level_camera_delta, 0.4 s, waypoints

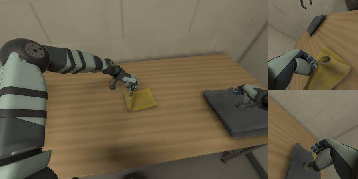R 429 425 319, 7 97 24, 24 -25 94, 45, tips 12 10 105, 18 68 105, 3 68 105, -11 69 102. L -15 529 464, 5 100 2, -97 5 -24, 0, tips 15 -40 101, 17 -50 106, 4 -46 105, -11 -41 102. Base. Head 14 49. Camera 653, 0 75 66, 100 0 0

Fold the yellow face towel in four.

R499501500500500500501t500500500i500499500m500499500r500499500 L539513510501501496500t504474483i500525488m500509495r500499499 B500500500
